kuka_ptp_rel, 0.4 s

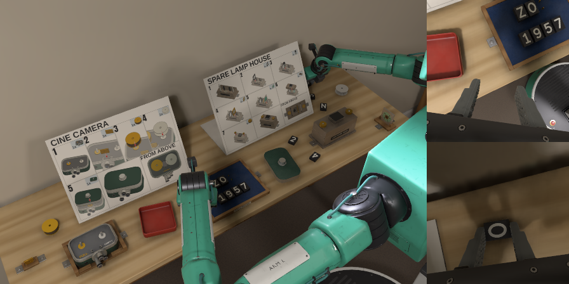R joints 62 46 -71 71 -122 63 41, 755 -418 17, 38 -9 -92, -22 -97 0, 36. L joints 59 84 -67 120 -93 64 -9, 493 393 150, 26 -25 -93, -69 -72 1, 52. Torso joints 664. Base. Camera -171 884 1298, 53 -44 -73, -65 -76 -2

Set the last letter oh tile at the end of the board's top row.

R: PTP_REL {A1 0.65, A2 1.42, A3 0.33, A4 3.02, A5 0.11, A6 1.83, A7 1.10}
R: GRIP(28.2)
L: PTP_REL {A1 0.00, A2 0.06, A3 0.00, A4 0.06, A5 0.00, A6 -0.03, A7 0.01}
